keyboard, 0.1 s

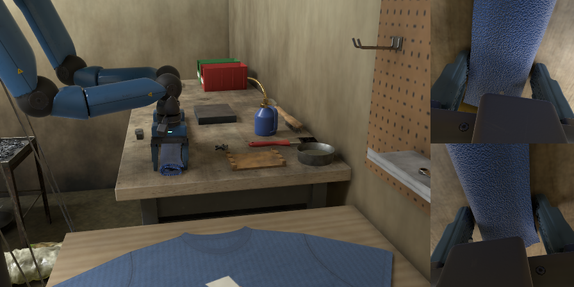R -140 436 1060, -3 100 -1, 99 3 11, 73. L -156 435 1198, -3 100 -1, -99 -3 -11, 73. Base. Camera 450, -1 33 94, 100 3 0

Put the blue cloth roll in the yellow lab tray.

R> x22 L> x20
